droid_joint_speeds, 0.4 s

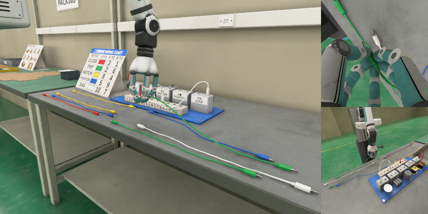R joints 21 50 108 -9 31 71, 474 -180 109, -16 -3 -99, 11 -99 1, 13, tips 0 -24 145, 11 -5 146, 7 8 145, -6 8 145, -11 -4 147. Torso joints 851. Camera -80 -672 302, 77 57 -29, 59 -80 2

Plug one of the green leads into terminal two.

[-0.61, -0.07, 0.12, -0.70, 0.18, 0.70, 0.91, 0.000, 0.009, -0.007, -0.011, 0.004, -0.014, -0.006, -0.008, -0.011, 0.005, -0.008, -0.014, 0.011, 0.004, -0.014, 0.000]
